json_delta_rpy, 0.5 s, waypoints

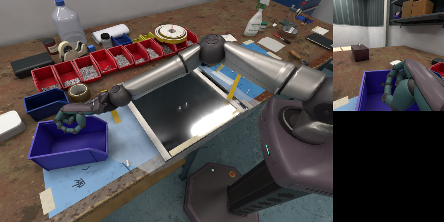R 812 115 149, 35 60 -72, 92 -9 37, 0, tips 18 35 106, 21 48 108, 6 45 65, -10 42 58, -21 41 52. Camera 431 361 680, 7 -62 -78, -98 -19 6

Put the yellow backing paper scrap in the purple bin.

{"arm": {"position": {"x": 49.7, "y": 45.2, "z": -69.2}, "rotation": {"roll": -9.0, "pitch": -7.6, "yaw": -4.4}, "thumb": {"thumb_x": 0.1, "thumb_y": 3.5, "thumb_z": -1.2}, "index": {"index_x": 0.3, "index_y": -4.7, "index_z": -3.1}, "middle": {"middle_x": 0.0, "middle_y": 0.0, "middle_z": -0.1}, "ring": {"ring_x": -0.1, "ring_y": -0.2, "ring_z": 0.2}, "little": {"little_x": 0.0, "little_y": -0.5, "little_z": 0.2}}}
